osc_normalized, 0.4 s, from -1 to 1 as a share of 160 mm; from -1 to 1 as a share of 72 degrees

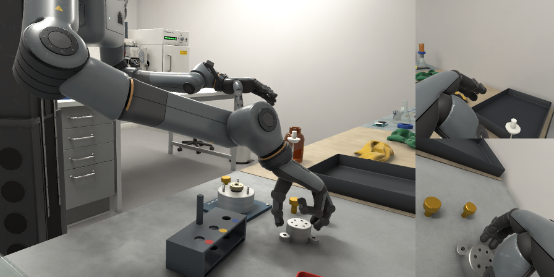R 555 -325 37, 0 0 -100, 100 2 0, 57, tips 17 10 123, 27 83 125, 6 83 125, -13 41 66. L 542 152 216, 43 -64 -64, -90 -29 -32, 96, tips 17 13 122, 29 -106 123, 6 -107 125, -18 -107 121. Base. Camera 342 -971 337, 4 98 -21, 100 -3 4

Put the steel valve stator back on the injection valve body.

[0.002, 0.001, -0.029, 0.000, 0.000, 0.000, -0.11, -0.001, 0.026, 0.000, -0.001, -0.017, 0.000, 0.000, -0.017, -0.006, 0.000, 0.000, 0.000, 0.000, 0.000, 0.000, 0.000, 0.000, 0.000, -1.00, 0.000, 0.000, 0.000, 0.000, 0.000, 0.000, 0.000, 0.000, 0.000, 0.000, 0.000, 0.000, 0.000, 0.000, 0.000]
